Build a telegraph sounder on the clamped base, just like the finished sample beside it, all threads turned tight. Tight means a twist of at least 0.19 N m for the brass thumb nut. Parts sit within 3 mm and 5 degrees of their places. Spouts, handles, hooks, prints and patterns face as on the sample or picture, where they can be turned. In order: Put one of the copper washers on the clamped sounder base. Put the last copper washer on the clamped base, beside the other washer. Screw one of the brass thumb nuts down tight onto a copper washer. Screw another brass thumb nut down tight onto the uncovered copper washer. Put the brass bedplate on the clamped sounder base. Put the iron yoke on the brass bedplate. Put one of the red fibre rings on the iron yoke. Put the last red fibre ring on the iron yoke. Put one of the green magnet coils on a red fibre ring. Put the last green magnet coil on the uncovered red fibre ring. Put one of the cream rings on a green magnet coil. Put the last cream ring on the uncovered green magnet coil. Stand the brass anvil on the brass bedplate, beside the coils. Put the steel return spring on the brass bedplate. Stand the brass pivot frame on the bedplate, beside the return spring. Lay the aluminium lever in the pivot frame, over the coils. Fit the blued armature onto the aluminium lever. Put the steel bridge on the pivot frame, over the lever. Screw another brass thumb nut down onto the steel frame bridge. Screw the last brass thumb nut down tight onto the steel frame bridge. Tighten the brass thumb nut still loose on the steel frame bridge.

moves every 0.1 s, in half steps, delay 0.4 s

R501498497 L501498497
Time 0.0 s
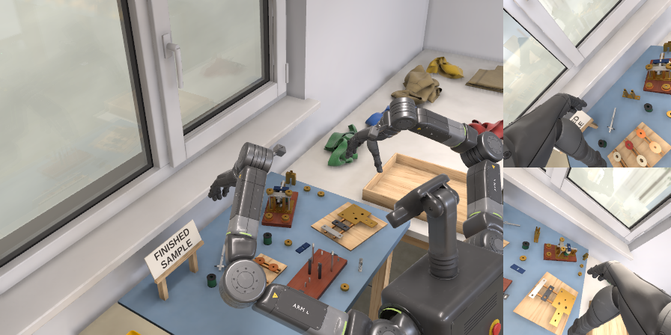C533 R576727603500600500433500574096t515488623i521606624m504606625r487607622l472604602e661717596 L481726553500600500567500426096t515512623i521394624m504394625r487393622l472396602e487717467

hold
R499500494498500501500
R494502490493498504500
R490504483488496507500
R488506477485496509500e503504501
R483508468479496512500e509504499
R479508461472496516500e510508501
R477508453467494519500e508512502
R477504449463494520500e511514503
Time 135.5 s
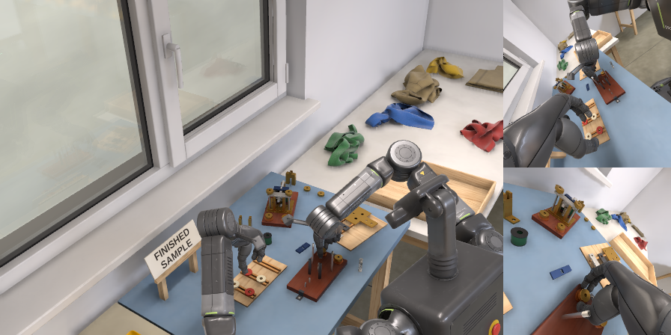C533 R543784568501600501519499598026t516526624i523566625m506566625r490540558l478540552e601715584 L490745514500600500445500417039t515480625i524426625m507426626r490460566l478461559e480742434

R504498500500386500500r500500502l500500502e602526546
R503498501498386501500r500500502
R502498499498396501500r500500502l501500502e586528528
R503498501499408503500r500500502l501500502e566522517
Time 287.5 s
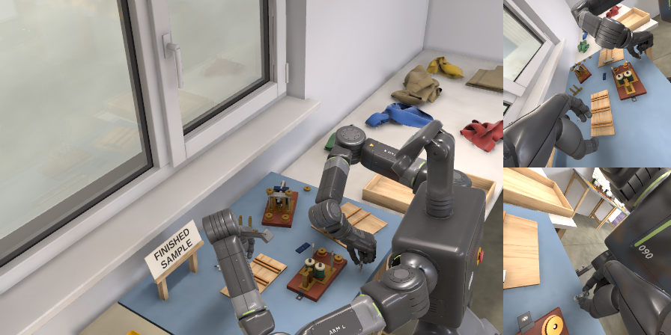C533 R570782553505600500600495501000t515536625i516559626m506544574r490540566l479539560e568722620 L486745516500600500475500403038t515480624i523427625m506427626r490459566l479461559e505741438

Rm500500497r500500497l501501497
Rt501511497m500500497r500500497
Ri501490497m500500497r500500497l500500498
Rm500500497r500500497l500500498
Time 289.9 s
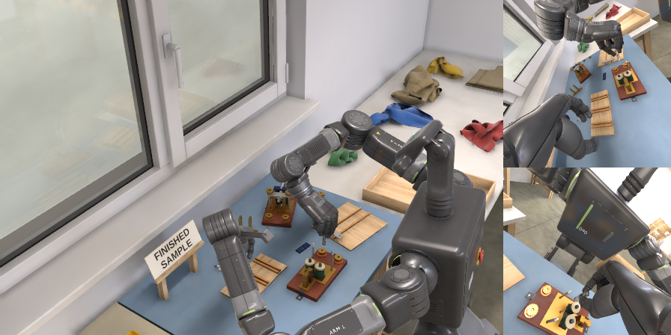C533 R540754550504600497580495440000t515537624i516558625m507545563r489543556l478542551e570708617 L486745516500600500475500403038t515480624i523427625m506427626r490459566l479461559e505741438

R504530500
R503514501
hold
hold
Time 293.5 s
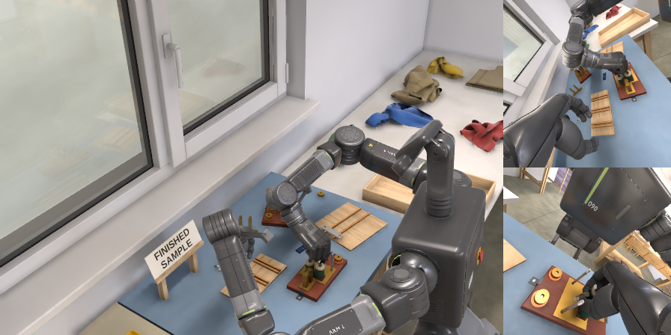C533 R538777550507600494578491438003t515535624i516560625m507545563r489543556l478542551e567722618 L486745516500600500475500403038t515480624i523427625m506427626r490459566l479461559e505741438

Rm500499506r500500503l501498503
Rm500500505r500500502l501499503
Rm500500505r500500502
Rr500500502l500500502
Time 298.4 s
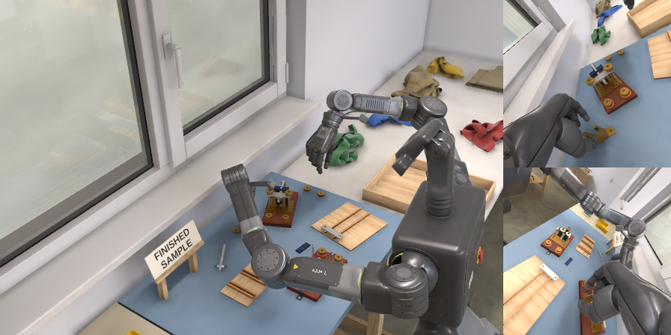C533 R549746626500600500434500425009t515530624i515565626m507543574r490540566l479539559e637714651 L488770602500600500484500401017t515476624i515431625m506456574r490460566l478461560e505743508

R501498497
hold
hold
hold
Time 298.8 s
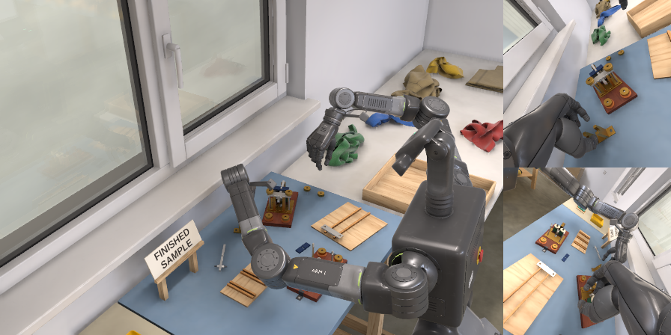C533 R549745629500600499431500428009t515530624i515565626m507543574r490540566l479539559e638714651 L488770602500600500484500401017t515476624i515431625m506456574r490460566l478461560e505743508

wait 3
R500496496 L500496496
R499496494
hold
L502498496
hold
hold
L501504497
L501512497
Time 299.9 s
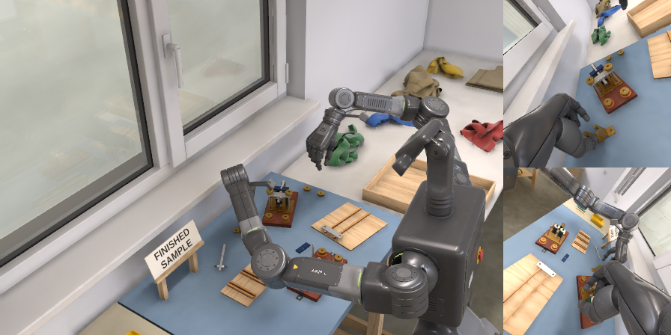C533 R549745628500600499431500428009t515530624i515565626m507543574r490540566l479539559e638714651 L488770601500600500484500401017t515476624i515431625m506456574r490460566l478461560e505743508

L501524497
L501532497
L501532497
L501526497
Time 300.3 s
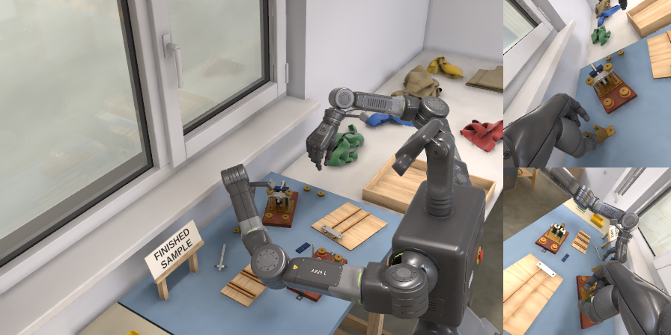C533 R549745628500600499431500428009t515530624i515565626m507543574r490540566l479539559e638714651 L488771601500600500484500401017t515476624i515431625m506456574r490460566l478461560e505744507

L501520497
L501514497
hold
hold
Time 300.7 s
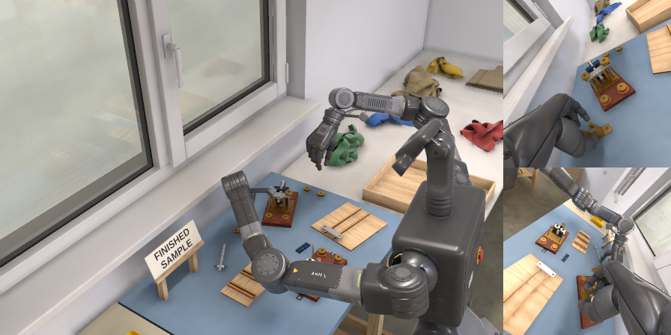C533 R549745628500600499431500428009t515530624i515565626m507543574r490540566l479539559e638714651 L488777601500600500484500401017t515476624i515431625m506456574r490460566l478461560e505748507

hold
Lt500496500i500504500
hold
Lt500496500i500505500
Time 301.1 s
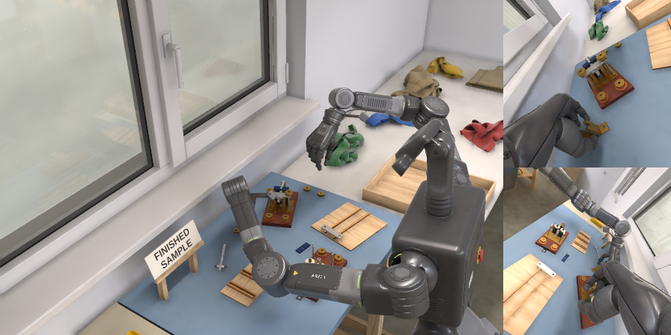C533 R549745628500600499431500428009t515530624i515565626m507543574r490540566l479539559e638714651 L488780601500600500484500401017t515476624i515431625m506456574r490460566l478461560e506749507

Lt500497500i500505500
Lt500497500i501505500
Lt500497500i500499500
Lt500497501i500498500
Lt500491498i501512497m500500499r500500499l501500499
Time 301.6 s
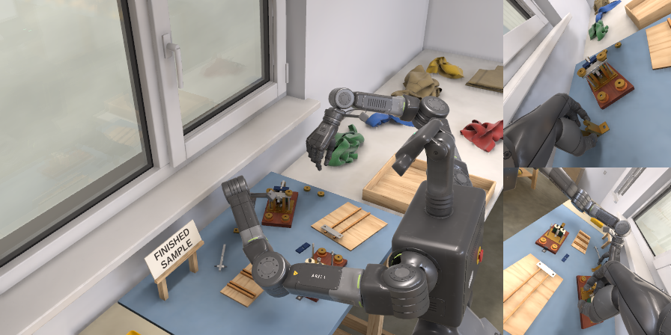C533 R549745628500600499431500428009t515530624i515565626m507543574r490540566l479539559e638714651 L488780601500600500484500401011t515472624i515435625m506456574r490460566l478461560e506749507

Lt502481493i504524492m500500497r500500497l501500497
Lt503472487i506531486
Lm500500497r500500497l501500497
Lt504470487i505530486m500500497r500500497l501499497
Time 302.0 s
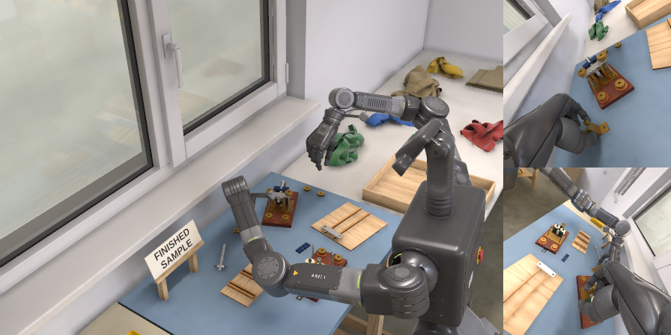C533 R549745628500600499431500428009t515530624i515565626m507543574r490540566l479539559e638714651 L488780601500600500484500401008t515468625i515435626m506456574r490460566l478461560e506749507

Lm500500497r500500497
Lm500500497r500500497l500500498
Lm500500497r500500497l500500498
L501494497
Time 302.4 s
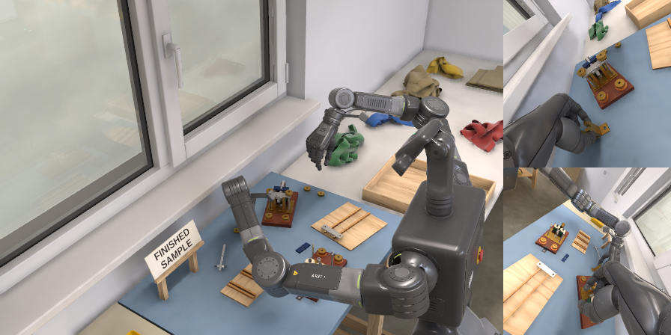C533 R549745628500600499431500428009t515530624i515565626m507543574r490540566l479539559e638714651 L488780601500600500484500401005t515468624i515439625m506456570r490460562l479461555e506749507

L501486497m500500497r500499498l500499498
L505474492
L513464487500502500500m500500497l500499499
L529458474501506502500m500499498r499499499l500499499e488486477
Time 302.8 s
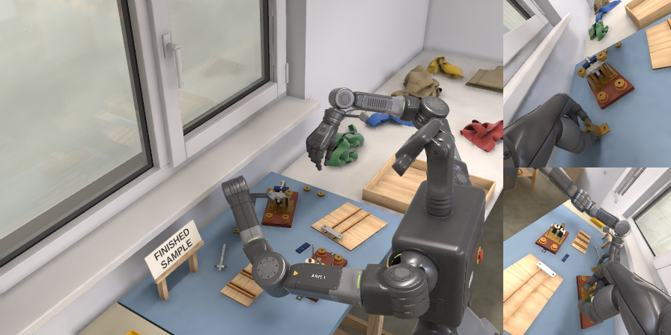C533 R549745628500600499431500428009t515530624i515565626m507543574r490540566l479539559e638714651 L488780601500600500484500401005t515468624i515439625m506456567r491460559l479460553e506749507

L547458458500510504500e483494459
L563460442501514506500e480502447
L574460433501516506500r500498499e482504443
L577456431501518506500e486500445
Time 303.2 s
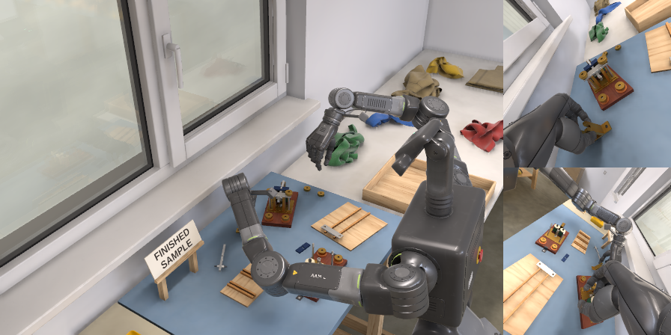C533 R549745628500600499431500428009t515530624i515565626m507543574r490540566l479539559e638714651 L490775600500600500483500402006t515468624i515439625m506456564r491459557l479459551e504747504

L579456430500518504500e488496452
L577458431500518504500
L577456431503518505500
L577456431503518505500
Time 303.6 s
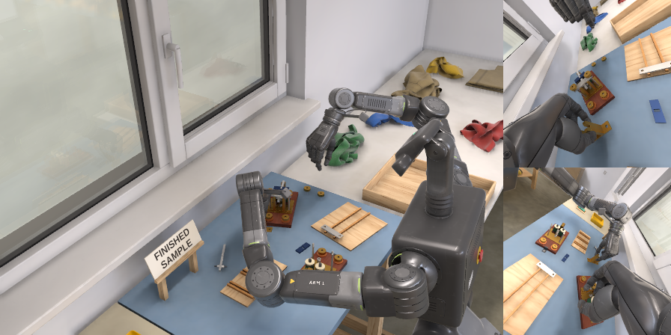C533 R549745628500600499431500428009t515530624i515565626m507543574r490540566l479539559e638714651 L505766587494600502471500404006t515468624i515439625m506455563r490457556l478459551e500747492

L579456430503518505500
L576456432501516506500
L577456431503516505500
L577460433502516503500
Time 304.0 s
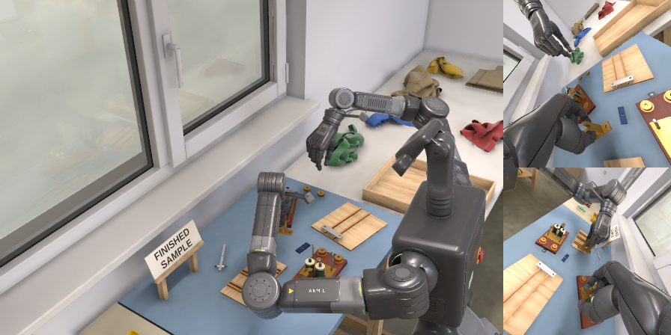C533 R549745628500600499431500428009t515530624i515565626m507543574r490540566l479539559e638714651 L519759574491599504460500408006t515468624i515439625m506455563r490457556l478459551e498746483

L572466437502516503500
L557488447502514503500
L538520466501510502500
R501498497 L518536483
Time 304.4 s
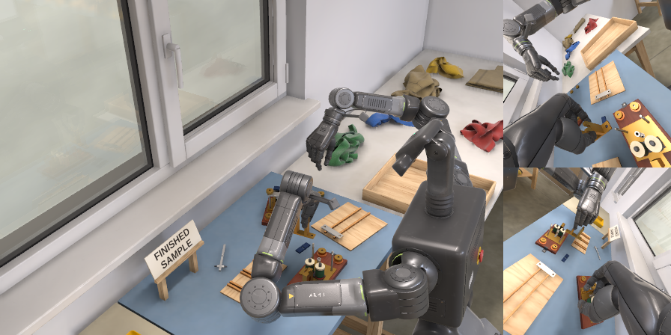C533 R549745628500600499431500428009t515530624i515565626m507543574r490540566l479539559e638714651 L537749559487599508449500414006t516468624i515439625m506455563r490457556l478459551e497743478

L505532492
L502518496
hold
hold
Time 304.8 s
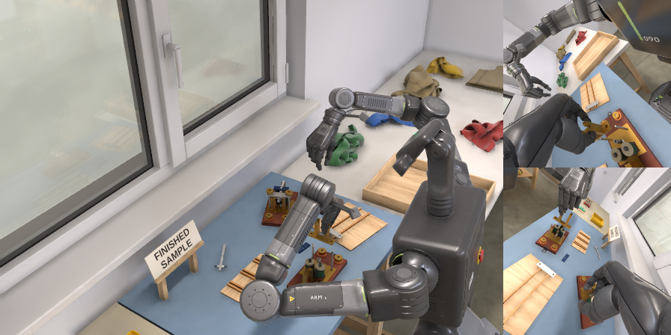C533 R549745628500600499431500428009t515530624i515565626m507543574r490540566l479539559e638714651 L545751552485598510443500418006t516468624i515439625m506455563r490457556l478459551e498744475

hold
hold
hold
hold
